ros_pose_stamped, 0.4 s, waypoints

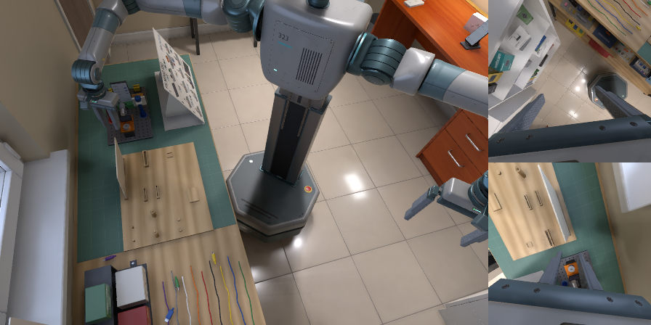R 481 -572 977, 0 0 -100, 30 -96 0, 39. L 433 532 1218, 0 0 -100, 0 -100 0, 128. Base. Camera 930 214 1928, -49 -23 -84, -48 87 5
right_pose: {position: {x: 0.4810, y: -0.5719, z: 0.9773}, orientation: {x: 0.989, y: 0.150, z: 0.001, w: 0.002}}
right_gripper: {position: 0.0386}
left_pose: {position: {x: 0.4331, y: 0.5316, z: 1.2183}, orientation: {x: -1.000, y: 0.000, z: 0.001, w: 0.000}}
left_gripper: {position: 0.1280}
base: {forward: 0.0000, left: 0.0000, turn_left: 0.000}

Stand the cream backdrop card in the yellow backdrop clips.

right_pose: {position: {x: 0.5817, y: -0.4899, z: 0.9700}, orientation: {x: 0.926, y: 0.377, z: 0.001, w: -0.001}}
left_pose: {position: {x: 0.4329, y: 0.5323, z: 1.2179}, orientation: {x: -1.000, y: 0.000, z: 0.001, w: 0.000}}
base: {forward: 0.0001, left: 0.0001, turn_left: 0.000}
